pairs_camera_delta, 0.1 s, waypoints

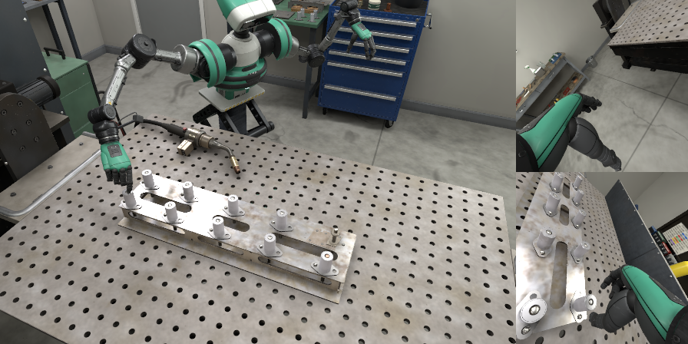R -416 37 1141, -10 81 58, 55 53 -65, 32, tips 15 14 124, 15 79 125, 6 44 71, -10 40 62, -22 39 56. L 479 -564 1736, 0 77 64, -68 -47 56, 96, tips 15 12 123, 21 -106 124, 4 -106 125, -13 -107 122, -28 -104 102. Base. Camera 916, 0 -77 -64

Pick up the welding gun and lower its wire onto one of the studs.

R: position x=+0 y=-12 z=-10 rotation rx=+0.1 ry=+0.0 rz=-0.1 grip=+1 thumb thumb_x=+0 thumb_y=+0 thumb_z=+0 index index_x=+0 index_y=-1 index_z=+0 middle middle_x=+0 middle_y=+0 middle_z=+2 ring ring_x=+0 ring_y=+0 ring_z=+2 little little_x=+1 little_y=+0 little_z=+2 | L: position x=+0 y=+0 z=+0 rotation rx=+0.2 ry=-0.1 rz=+0.1 | base forward=+0 left=+0 turn_left=+0.0
